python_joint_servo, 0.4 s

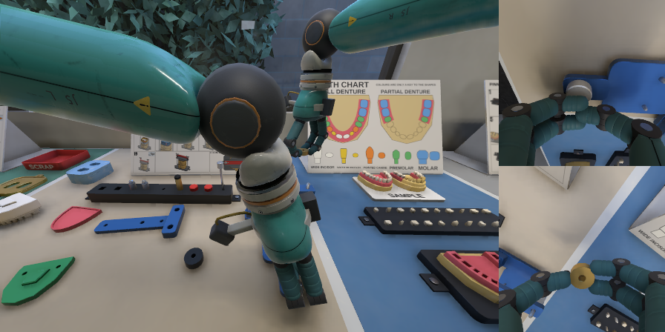R joints 86 36 -74 63 -93 84 -83, 574 -132 903, 1 0 -100, 60 -80 0, 17, tips 0 -19 129, 12 16 130, -12 14 130. L joints 80 30 -86 106 -108 58 94, 337 -74 824, -1 -35 -94, 100 -1 -1, 0, tips 0 2 127, 12 -2 128, -12 -3 129. Torso joints 486. Base. Head 0 28. Camera 199 0 1070, 88 0 -47, 0 -100 0
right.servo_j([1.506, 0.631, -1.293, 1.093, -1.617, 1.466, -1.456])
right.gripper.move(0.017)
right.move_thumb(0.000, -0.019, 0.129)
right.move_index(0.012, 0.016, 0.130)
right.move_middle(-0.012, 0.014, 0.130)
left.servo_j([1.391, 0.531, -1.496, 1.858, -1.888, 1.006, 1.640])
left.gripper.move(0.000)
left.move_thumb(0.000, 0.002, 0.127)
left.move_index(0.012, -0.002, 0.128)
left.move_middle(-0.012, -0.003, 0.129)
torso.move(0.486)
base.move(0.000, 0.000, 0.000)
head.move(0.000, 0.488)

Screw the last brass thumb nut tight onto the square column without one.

right.servo_j([1.498, 0.772, -1.274, 1.447, -1.593, 1.487, -2.047])
right.gripper.move(0.002)
right.move_thumb(0.000, -0.013, 0.126)
right.move_index(0.012, 0.010, 0.128)
right.move_middle(-0.012, 0.009, 0.128)
left.servo_j([1.388, 0.530, -1.499, 1.853, -1.892, 1.002, 1.636])
left.move_thumb(0.000, -0.003, 0.124)
left.move_index(0.012, 0.002, 0.127)
left.move_middle(-0.012, 0.002, 0.127)
